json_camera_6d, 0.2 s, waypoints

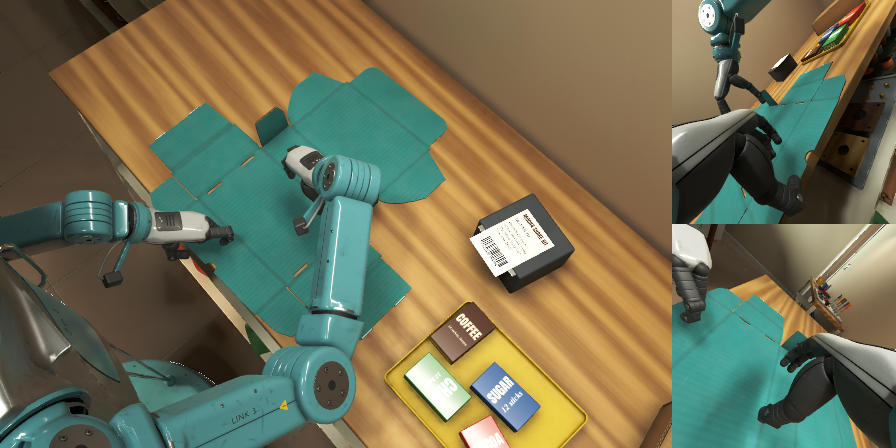R -51 -59 1141, -1 38 93, -53 -79 31, 67, tips 15 6 125, 21 87 126, 4 88 125. L -223 44 1147, 20 38 90, -94 32 8, 35, tips 15 -12 111, 15 -82 112, 6 -43 75. Base. Camera 1858, -2 -43 -90
{"right": {"position": [-0.051, -0.059, 1.141], "rotation": [-0.847, 0.487, -0.212, -0.531, -0.787, 0.313], "gripper": 0.067, "thumb": [0.015, 0.006, 0.125], "index": [0.021, 0.087, 0.126], "middle": [0.004, 0.088, 0.125]}, "left": {"position": [-0.223, 0.044, 1.147], "rotation": [0.259, 0.870, -0.419, -0.944, 0.319, 0.078], "gripper": 0.035, "thumb": [0.015, -0.012, 0.111], "index": [0.015, -0.082, 0.112], "middle": [0.006, -0.043, 0.075]}, "base": [0.000, 0.000, 0.000]}

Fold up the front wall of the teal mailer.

{"right": {"position": [-0.052, -0.056, 1.154], "rotation": [-0.838, 0.500, -0.217, -0.545, -0.771, 0.330], "gripper": 0.068, "thumb": [0.015, 0.005, 0.125], "index": [0.021, 0.089, 0.126], "middle": [0.004, 0.090, 0.125]}, "left": {"position": [-0.222, 0.043, 1.148], "rotation": [0.257, 0.871, -0.418, -0.946, 0.315, 0.074], "gripper": 0.035, "thumb": [0.015, -0.012, 0.111], "index": [0.015, -0.082, 0.112], "middle": [0.006, -0.043, 0.075]}, "base": [0.000, 0.000, 0.000]}
